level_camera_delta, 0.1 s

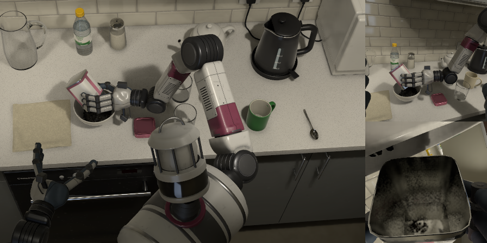R -230 1565 1145, -98 11 14, -17 -32 -93, 68, tips 0 -47 145, 23 39 147, 0 39 147, -23 39 147. L -239 1310 743, 23 7 97, 97 -2 -23, 126, tips 0 76 145, 23 -74 147, 0 -74 147, -23 -74 147. Camera 1695, 5 83 55, 100 -5 0

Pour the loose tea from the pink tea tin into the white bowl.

R500500500500500500485t500521497i500489499m500489499r500488499 L500500500
